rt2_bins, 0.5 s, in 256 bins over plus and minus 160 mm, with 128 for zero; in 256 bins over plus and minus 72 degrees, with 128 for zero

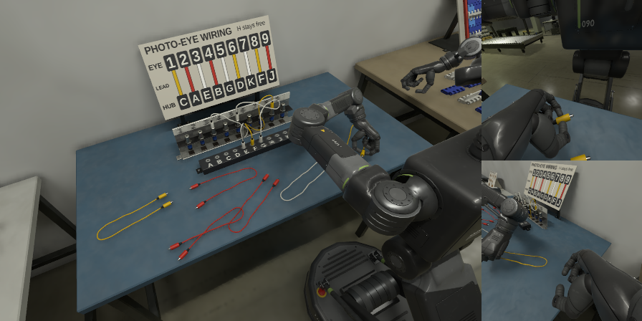R 433 -350 162, -22 42 -88, 89 46 0, 9, tips 17 30 107, 18 64 107, 7 44 74, -10 40 66, -21 39 60. L 325 -47 41, -31 35 -88, 76 65 0, 2, tips 18 -34 106, 19 -57 107, 6 -45 62, -10 -42 56, -22 -42 51. Base. Camera -118 625 785, 63 -24 -74, -41 -91 -6

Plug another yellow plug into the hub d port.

0 128 128 128 128 128 128 231 128 128 128 128 128 128 128 128 128 128 128 128 128 128 128 165 153 137 119 120 132 255 128 128 128 128 128 128 128 128 128 128 128 128 128 128 128 128 128 128
